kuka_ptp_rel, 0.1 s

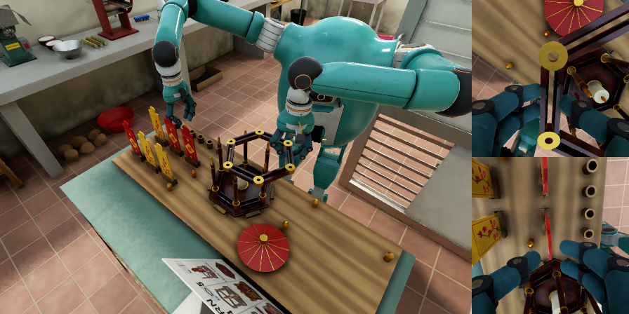R joints 117 87 -108 102 -68 81 41, 430 -365 239, -7 1 -100, -98 16 7, 19, tips 0 -19 145, 12 18 147, -12 18 147. L joints 109 43 -75 94 -76 91 11, 448 34 276, 0 -1 -100, 45 -89 1, 16, tips 0 17 145, 12 -16 146, -12 -16 146. Torso joints 474. Base. Camera 960 189 776, -60 -39 -70, -52 85 -2

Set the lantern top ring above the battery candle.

L: PTP_REL {A1 0.58, A2 -3.01, A3 -0.14, A4 -0.57, A5 -0.56, A6 -0.50, A7 0.92}
L: GRIP(0.9)
